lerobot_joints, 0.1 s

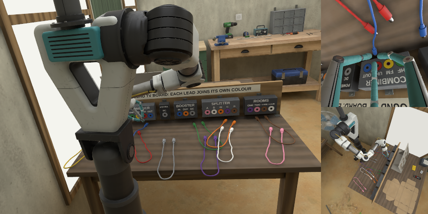R joints 63 2 -105 93 30 -91 55, 559 132 64, 54 -14 -83, 61 74 28, 16, tips 0 -14 200, 13 7 200, -13 7 200. Torso joints 482. Base. Camera -497 -338 616, 87 29 -40, 27 -96 -11
{"j1.pos": 63.2, "j2.pos": 2.3, "j3.pos": -105.0, "j4.pos": 92.7, "j5.pos": 30.4, "j6.pos": -90.6, "j7.pos": 54.9, "grip.pos": 9, "thumb_x.pos": 0.0, "thumb_y.pos": -14.5, "thumb_z.pos": 199.8, "index_x.pos": 12.5, "index_y.pos": 7.5, "index_z.pos": 199.7, "middle_x.pos": -12.7, "middle_y.pos": 6.9, "middle_z.pos": 199.6, "t1.pos": 481.9, "forward.pos": 0.0, "left.pos": 0.0, "turn_left.pos": 0.0}

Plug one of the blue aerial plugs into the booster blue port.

{"j1.pos": 63.0, "j2.pos": 2.6, "j3.pos": -105.3, "j4.pos": 92.8, "j5.pos": 29.4, "j6.pos": -91.3, "j7.pos": 56.0, "grip.pos": 9, "thumb_x.pos": 0.0, "thumb_y.pos": -14.5, "thumb_z.pos": 199.9, "index_x.pos": 12.5, "index_y.pos": 7.7, "index_z.pos": 199.8, "middle_x.pos": -12.6, "middle_y.pos": 6.8, "middle_z.pos": 199.7, "t1.pos": 481.9, "forward.pos": 0.1, "left.pos": 0.1, "turn_left.pos": 0.0}
